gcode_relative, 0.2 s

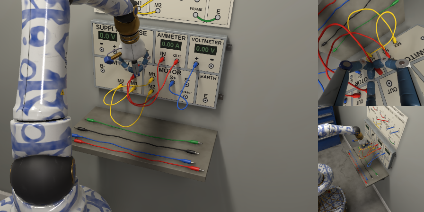R 620 39 1063, 40 0 -91, 82 44 36, 1, tips 0 -1 132, 11 7 132, -9 6 133. Base. Camera -290 -312 1456, 85 25 -47, 30 -95 5

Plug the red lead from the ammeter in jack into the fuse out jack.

G91 G1 X15.3 Y-0.2 Z-1.6 A0.0 B0.0 C0.0 S0.0
M100 (thumb) 0.0 1.1 0.0
M100 (index) -1.1 -1.0 -0.1
